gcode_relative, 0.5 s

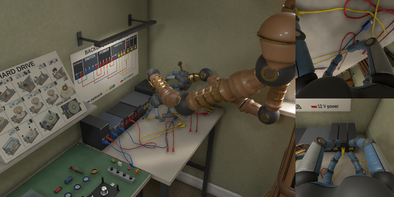R 763 -308 168, 90 0 -44, -31 -70 -64, 42, tips 0 -31 179, 32 0 179, 0 31 179, -31 0 179. L 657 -96 50, -33 1 -94, -1 -100 0, 27, tips 0 24 163, 148 0 156, 0 -23 163, -146 0 158. Base. Camera -11 1209 1011, 45 -74 -49, -85 -52 0

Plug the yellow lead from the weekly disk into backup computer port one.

T2 G91 G1 X-29.5 Y15.8 Z0.9 A0.0 B0.0 C0.0 S26.7
T2 M100 (index) -4.6 0.1 3.5
